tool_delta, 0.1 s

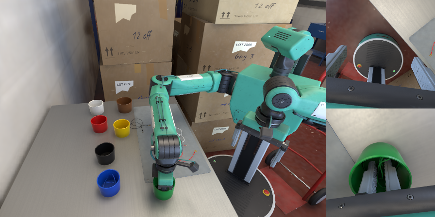R 31 617 396, 0 100 0, -2 0 -100, 14. L 298 418 398, 0 100 0, -75 0 66, 110. Camera 641, 2 56 83, 100 -4 0

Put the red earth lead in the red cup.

R500500488 L500500500
